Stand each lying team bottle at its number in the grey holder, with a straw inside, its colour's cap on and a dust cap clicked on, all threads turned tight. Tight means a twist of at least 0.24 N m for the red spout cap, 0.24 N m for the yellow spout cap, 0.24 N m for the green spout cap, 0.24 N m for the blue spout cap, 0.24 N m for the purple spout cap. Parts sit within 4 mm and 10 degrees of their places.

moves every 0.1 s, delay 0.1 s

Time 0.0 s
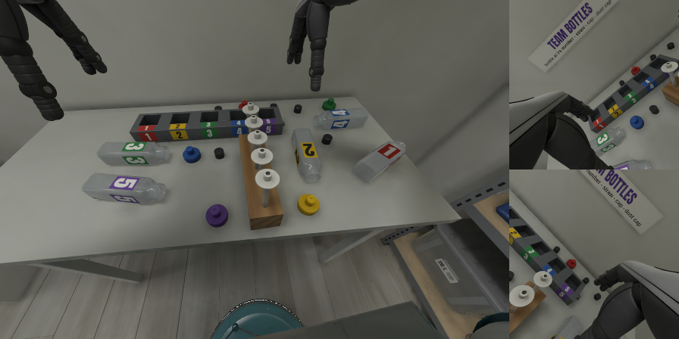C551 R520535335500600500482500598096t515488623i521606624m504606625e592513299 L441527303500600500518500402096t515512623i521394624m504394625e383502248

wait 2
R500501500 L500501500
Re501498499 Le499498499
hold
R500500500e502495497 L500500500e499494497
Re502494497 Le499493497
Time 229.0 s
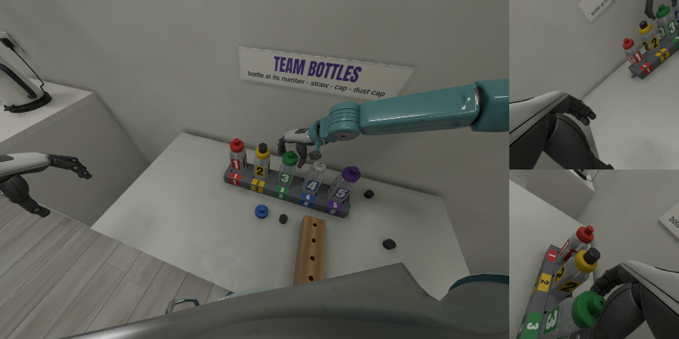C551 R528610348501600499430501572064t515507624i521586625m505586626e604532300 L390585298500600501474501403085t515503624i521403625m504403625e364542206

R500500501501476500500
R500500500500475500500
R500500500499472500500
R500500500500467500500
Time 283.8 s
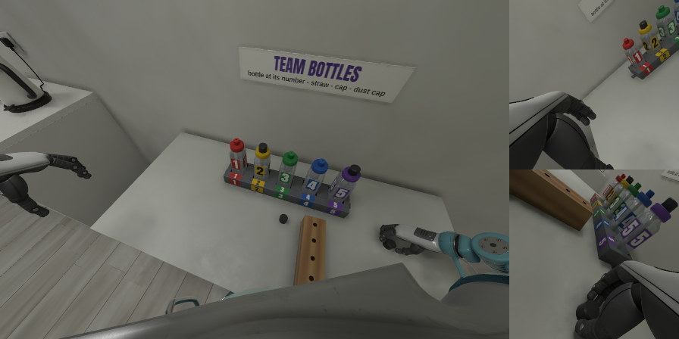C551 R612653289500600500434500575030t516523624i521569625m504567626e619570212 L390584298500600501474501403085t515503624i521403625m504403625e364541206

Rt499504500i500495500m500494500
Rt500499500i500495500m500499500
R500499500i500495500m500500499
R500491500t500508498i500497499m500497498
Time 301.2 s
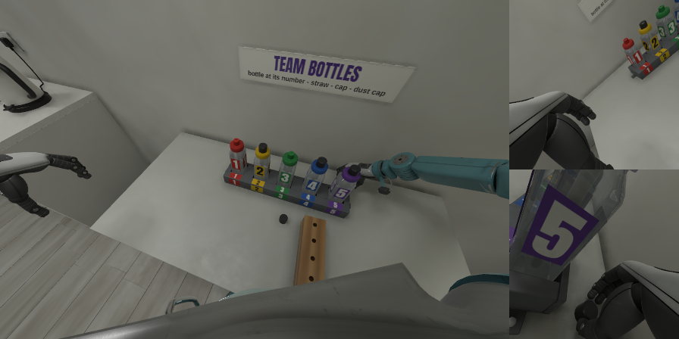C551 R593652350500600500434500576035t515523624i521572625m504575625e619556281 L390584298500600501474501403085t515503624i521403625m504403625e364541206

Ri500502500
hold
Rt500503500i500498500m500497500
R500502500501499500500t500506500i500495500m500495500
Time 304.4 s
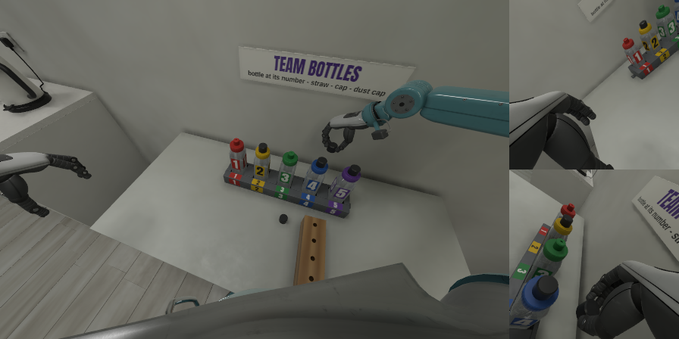C551 R558599353503600497432504573022t515529624i521566625m503566625e619535284 L390584298500600500474501403085t515503624i521403625m504403625e364541206

R454479493501501502500
R453483491502501502500
R453488490502501502500e484489519
R458496490e482491519
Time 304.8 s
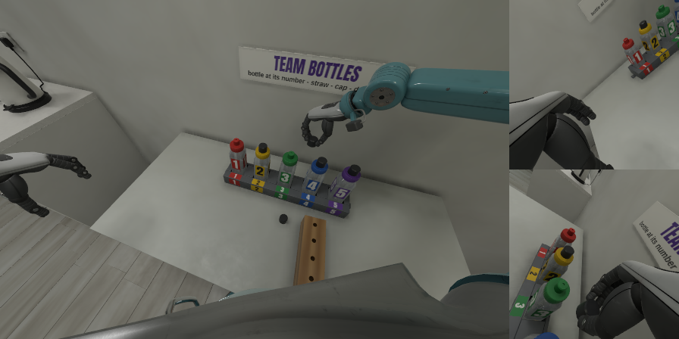C551 R538591350501600500433501574022t515529624i521566625m503566625e613531292 L390585298500600501474501403085t515503624i521403625m504403625e364541206

R467505492501501501500e483495518
R480515495e489503511
R491518498
R497513499
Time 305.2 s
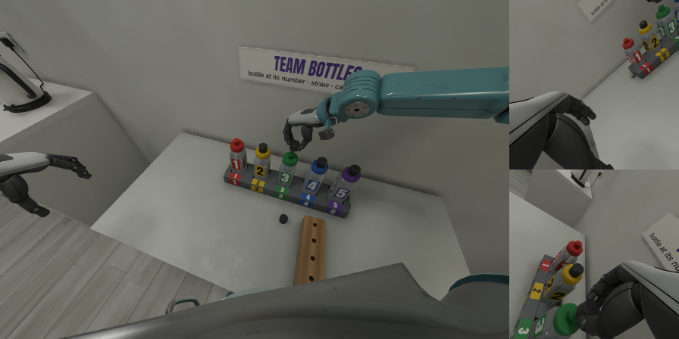C551 R528596347500600501434500575022t515529624i521566625m503566625e608531297 L390585298500600501474501403085t515503624i521403625m504403625e364541206

hold
hold
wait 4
R501500501
hold
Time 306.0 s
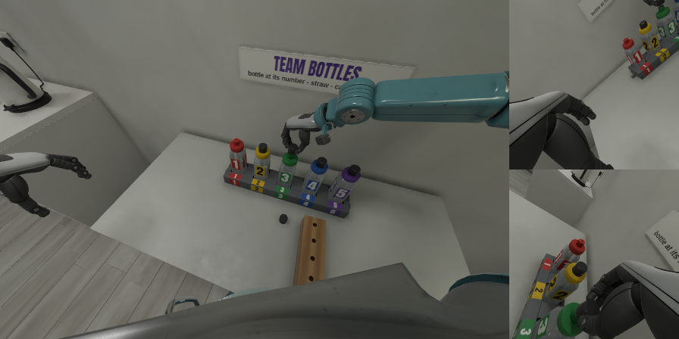C551 R528597347500600501434500575022t515529624i521566625m503566625e607532297 L390585298500600501474501403085t515503624i521403625m504403625e364541206

hold
hold
R499501500501500499500
R498503500502500498500
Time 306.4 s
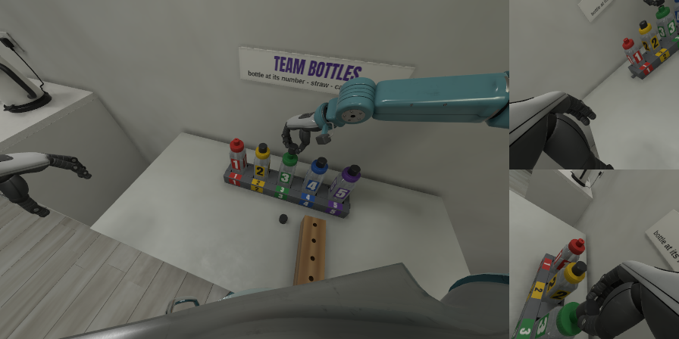C551 R528598348501600501434500575022t515529624i521566625m503566625e607532298 L390585298500600501474501403085t515503624i521403625m504403625e364541206

R498506500
R499509500
R500511500
R500511500
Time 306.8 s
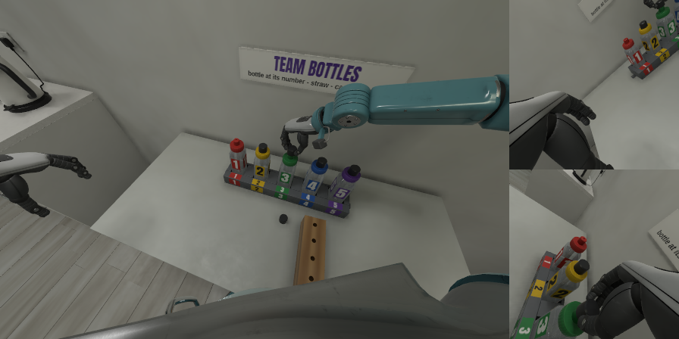C551 R527601348502600502434500575022t515529624i521566625m503566625e606533299 L390585298500600501474501403085t515503624i521403625m504403625e364541206

R500510500t500518495
R500509499
R500505500
hold
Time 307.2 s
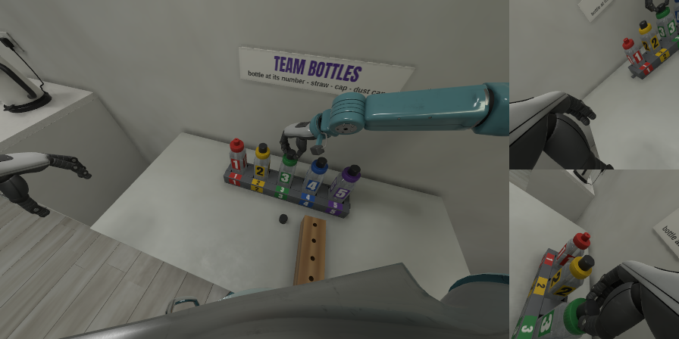C551 R527604348502600502434500575022t514528624i521566625m503566625e606535299 L390585298500600501474501403085t515503624i521403625m504403625e364541206

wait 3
Rt501509498i500494499m501496499
R500499500t501500500i500499500m500499500
R500499500499500500500t500499500i500501500m500501500
R500498500t500499500i500502500m500502500
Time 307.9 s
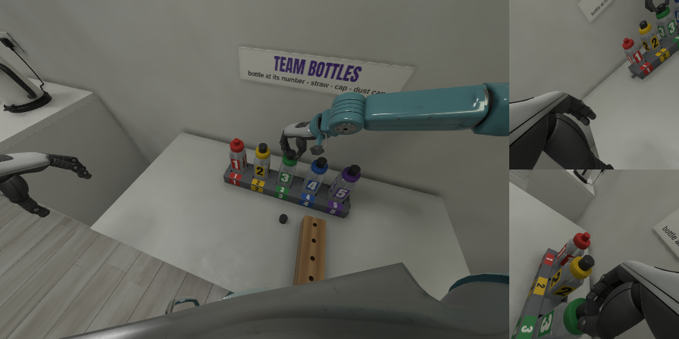C551 R527604348502600502434500575025t515526625i521567625m503567626e606535299 L390585298500600501474501403085t515503624i521403625m504403625e364541206

R500493501499500501500t500499500i500502500m500503500
R501487500498500502500t500498500i500503500m500503500
R504487497t500494500i500506500m500505500
R508491493i500505500
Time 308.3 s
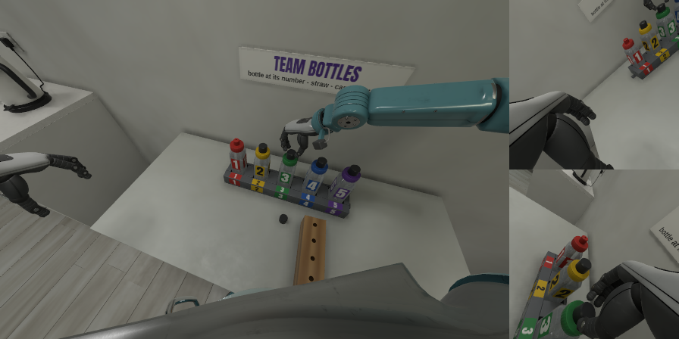C551 R528600347500600500434500575032t515524625i521571625m503571626e607533298 L390585298500600501474501403085t515503624i521403625m504403625e364541206

R509496490i500502500
R509501490m501501500
R506509493
R503516497e499503501
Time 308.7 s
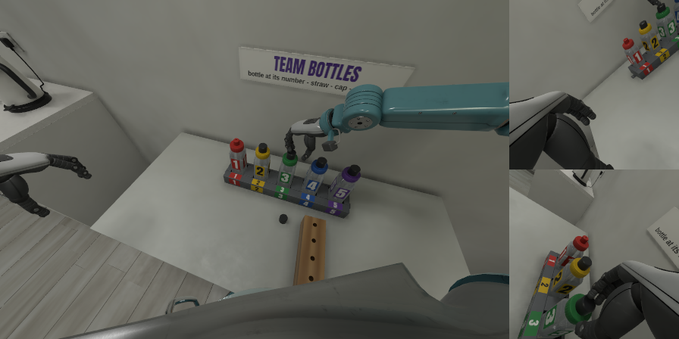C551 R531600344500600500434500575038t515520625i521573625m504573625e611534294 L390585298500600501474501403085t515503624i521403625m504403625e364541206

R501518498i500501500
R502521498
R503521497
R503518497i500504502m500503502
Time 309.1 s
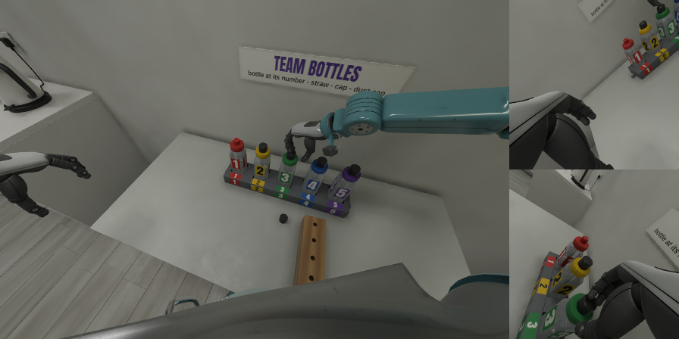C551 R531601345497600503434496575035t515520625i521570624m504571624e611534294 L390584298500600501474501403085t515503624i521403625m504403625e364541206

R503509497m500504502
R502500498i500505502
R499496502m500503502
R494494506i500503501
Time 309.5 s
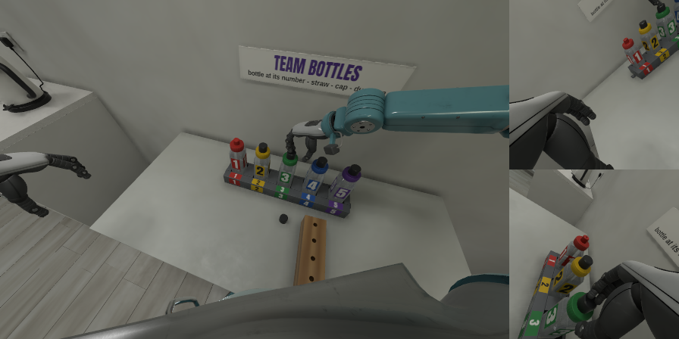C551 R531600343499600500434499575040t515520625i521575626m504575626e611533294 L390584298500600500474500403085t515503624i521403625m504403625e364541206

R491496510i500499500
R490501511m500498499
R493507508i500498499
R497510504
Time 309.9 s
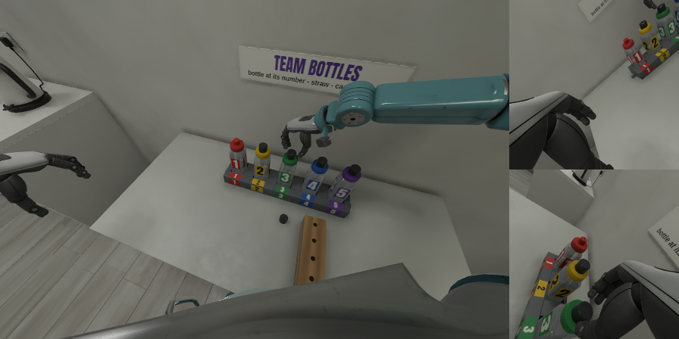C551 R528600347500600500434500575039t515520625i521574626m504574626e607532298 L390584298500600501474501403085t515503624i521403625m504403625e364541206

R499508501
hold
hold
hold
R500503500t501506500i500495500m500495500
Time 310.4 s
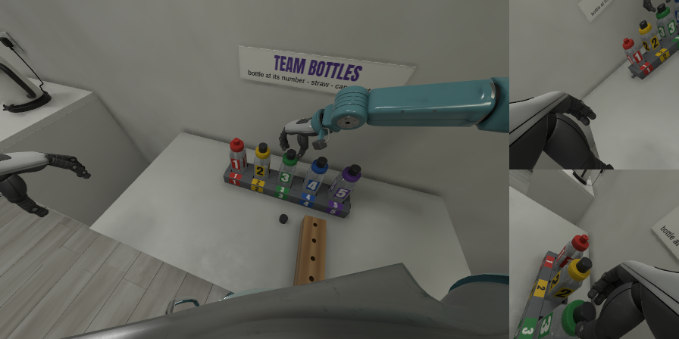C551 R527602348500600500434500575038t515520625i521574625m504574625e606533299 L390584298500600501474501403085t515503624i521403625m504403625e364541206

R500506501
Rt500506500i500495500m500495500
Rt500505500i500495500m500495500
Rt500505500i500495500m500495500
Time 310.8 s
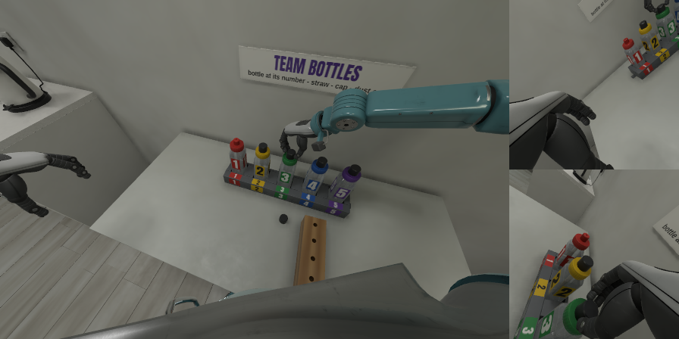C551 R527603348500600500434500575027t515526625i521568625m504568626e606534299 L390584298500600500474501403085t515503624i521403625m504403625e364541206

Rt500500499i500498500m500497500
Rt500508498i500497499m500498499
Rt501515496i500493498m500497498
R500498500t502521494i499490497m500495497
R500495500t502519495i499489497
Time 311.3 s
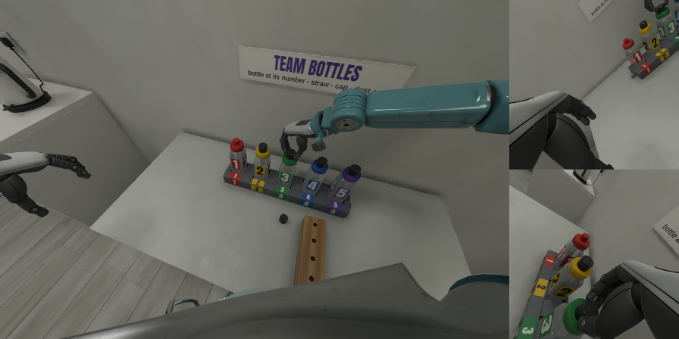C551 R527603348500600500434500575023t515528624i521566625m504567625e606534299 L390584298500600500474501403085t515503624i521403625m504403625e364541206

Rm501493498
Ri500488497
hold
hold
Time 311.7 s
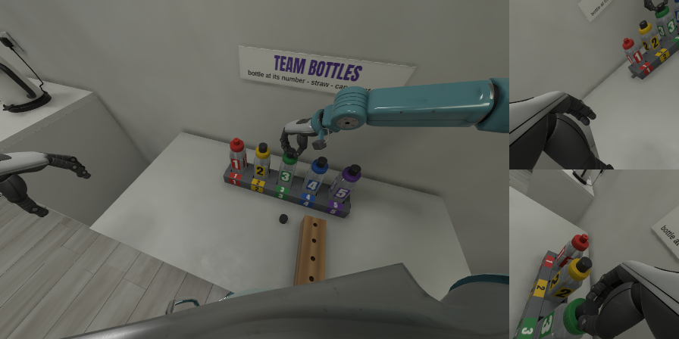C551 R527602348500600500434500575023t515529624i522566625m504566625e606534299 L390584298500600501474501403085t515503624i521403625m504403625e364541206

hold
R500502500t501514496i499491497m500495498
R500503500t500505499i500497499m500498499
Rt500499500i500501500m500501500
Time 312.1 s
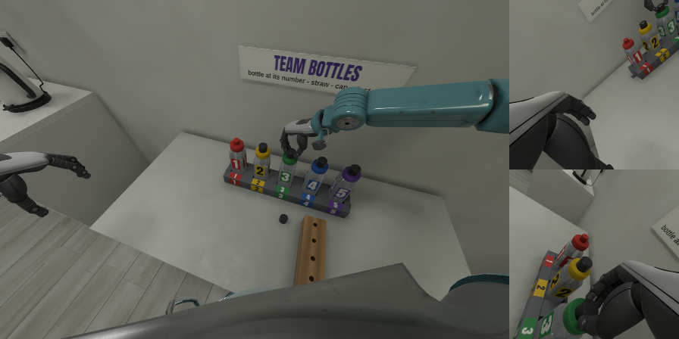C551 R527603348500600500434500575023t515528624i522566625m504567626e606534299 L390584298500600501474501403085t515503624i521403625m504403625e364541206

R500498500t500499500i500501500m500501500
R500485499t500499500i500502500m500502500
R500472498t500498500i500502500m500502500e504487495
R499468493500498501500t500494500i500505500m500505500e506484493
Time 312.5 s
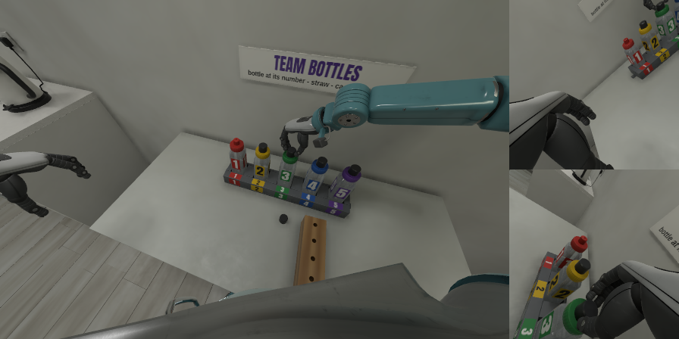C551 R527597348500600500434500575028t515526625i522569626m504569626e607532298 L390584298500600501474501403085t515503624i521403625m504403625e364541206

R497474487500496501500t500489500i499510500m500510500
R496489478499492501500t500490500
R494504471499489502500
R493518466499486502500
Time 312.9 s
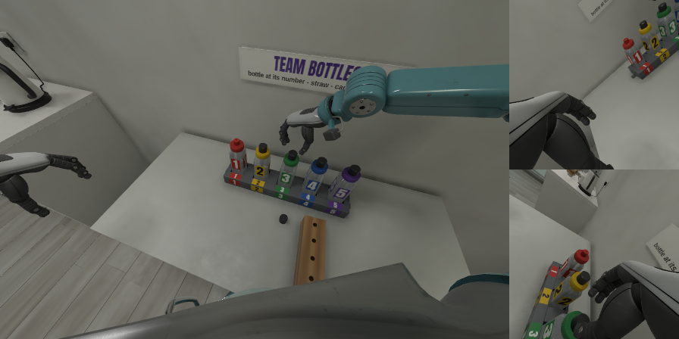C551 R526591341498600499427499569047t515516625i521578626m504578626e609529295 L390585298500600501474501403085t515503624i521403625m504403625e364541206

R493528463498484501500
R493535463498485501500
R495538465499486501500e501514500
R497541469500488500500e501515501
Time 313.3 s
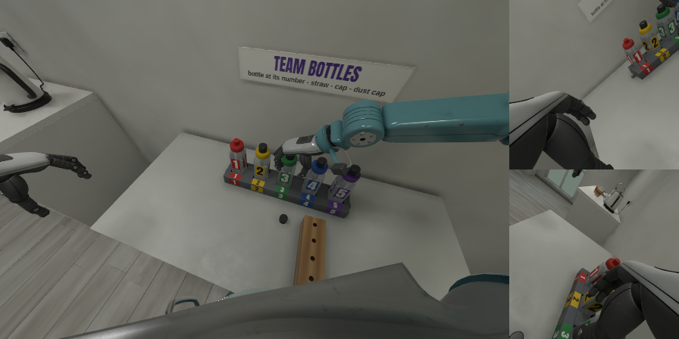C551 R523606323497600497413499549049t515515625i521579626m504579626e612536293 L390584298500600500474501403085t515503624i521403625m504403625e364541206

R499543473501489499500e498518503
R501546478501491499500
R502549482502492499500
R502550488502494499500
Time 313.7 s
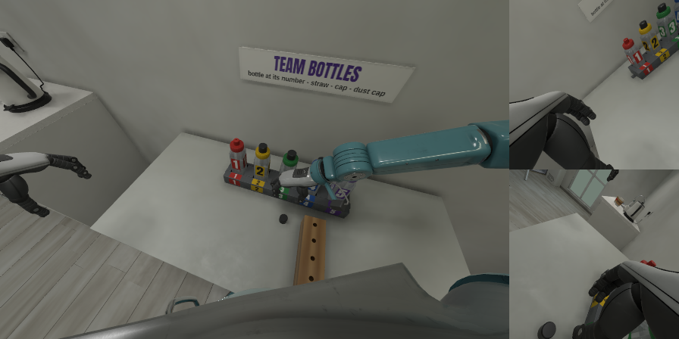C551 R523626313499600499407499536049t515515625i521579626m504579626e610546295 L390585298500600500474501403085t515503624i521403625m504403625e364541206

R502549492501496499500
R501541496
R500530498501500500500
R500516499
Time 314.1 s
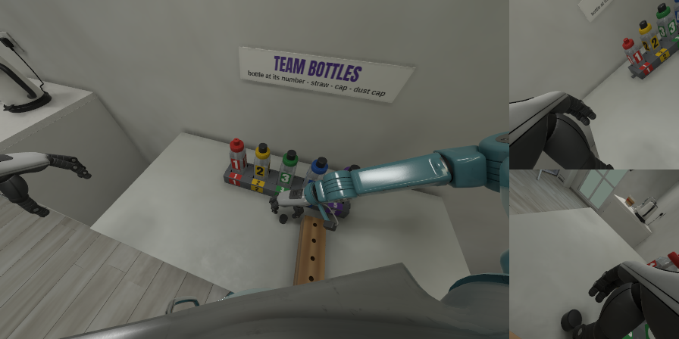C551 R524643311500600500405500533049t515515625i521579626m504579626e607557295 L390584298500600500474501403085t515503624i521403625m504403625e364541206

hold
hold
hold
R501508501t500504500i500498500m500499500
R501515501500500499500t501510499i500495499m500497499
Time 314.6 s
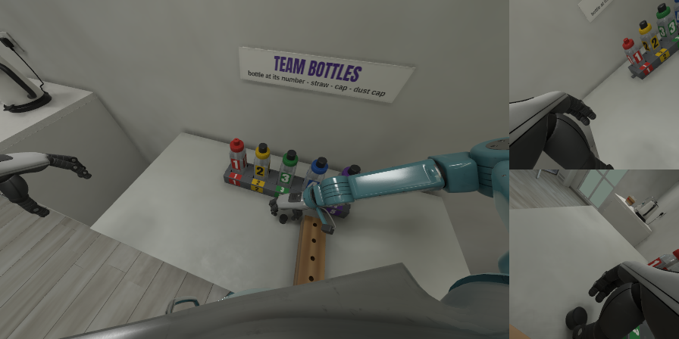C551 R524645311500600500406499533049t515515625i521578626m504579626e607558295 L390584298500600501474501403085t515503624i521403625m504403625e364541206

R501517500t500504500i500498500m500499500
R500514500t500509498i500495499m500496499
R500508500t500497500i500500501m500498500
hold
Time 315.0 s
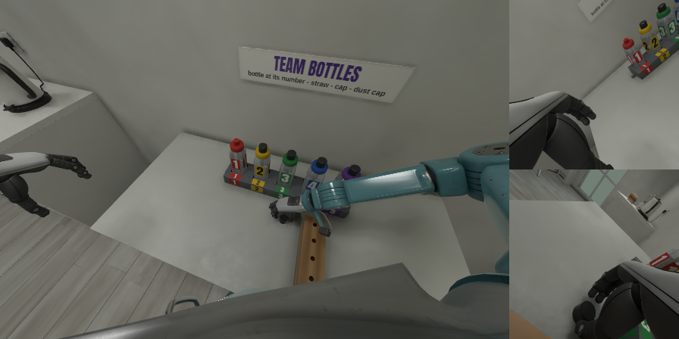C551 R524652311501600500405500533036t515523624i521574625m504576625e605562295 L390585298500600500474501403085t515503624i521403625m504403625e364541206

Rt500495501i500502500
hold
R501501500t500502500i500495499m500498500
R501502500t500505500i500495500m500495500
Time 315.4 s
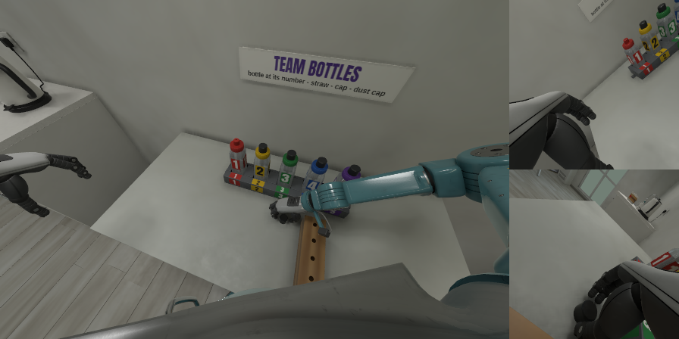C551 R524652311500600500406500533041t515519624i521575625m504575625e605562295 L390585298500600501474501403085t515503624i521403625m504403625e364541206

R500503499499500501500t500505500
R500502499t500505500i500496500m500495500
R500501500t500504500i500496500m500495500
Rt500504500i500496500m500495500
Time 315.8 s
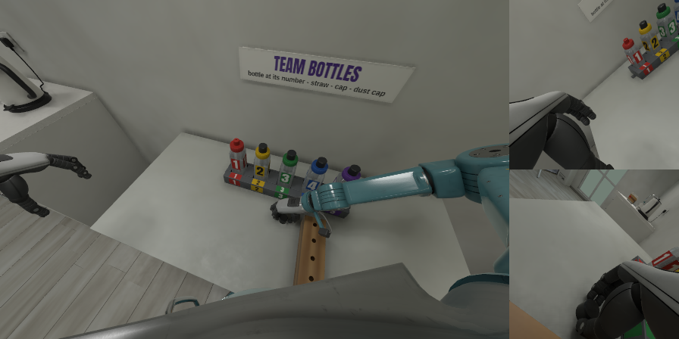C551 R524653311500600499406500533030t515524624i521569625m504569625e605562295 L390585298500600501474501403085t515503624i521403625m504403625e364541206

Rt500504500i500496500m500495500
Rt500499500i500496500m500501500
Rt500504499i500498500m500499500
R500499500t501512497i500495498m500497498
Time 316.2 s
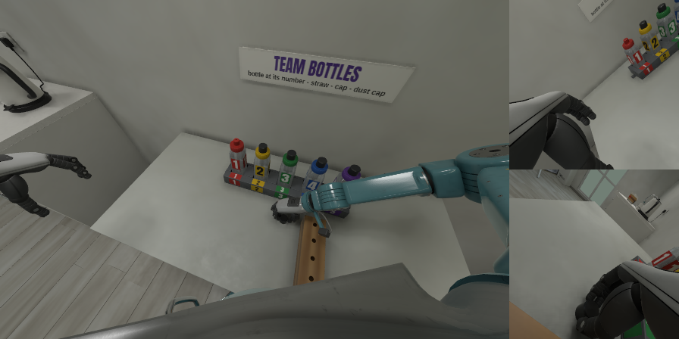C551 R524653311500600499406500533026t515525625i521566626m504567625e605562295 L390585298500600501474501403085t515503624i521403625m504403625e364541206

R500490500t501518495i499492497m500494498
R499479501t501513497i499493498m500496499e503484503
R495467504500501500500m500495499
R492460507500502499500i500492498
